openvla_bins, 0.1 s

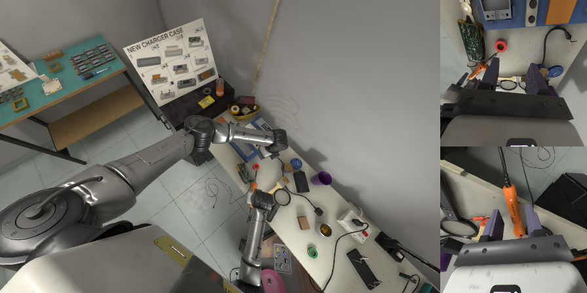R 176 278 775, 1 31 95, -97 -21 9, 42. L 237 39 762, 0 37 93, 92 -37 15, 50. Base. Head 32 68. Camera 867, 0 -38 -93

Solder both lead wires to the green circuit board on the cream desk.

128 131 133 128 128 128 115 128 128 128 128 128 128 136 128 128 128 128 128
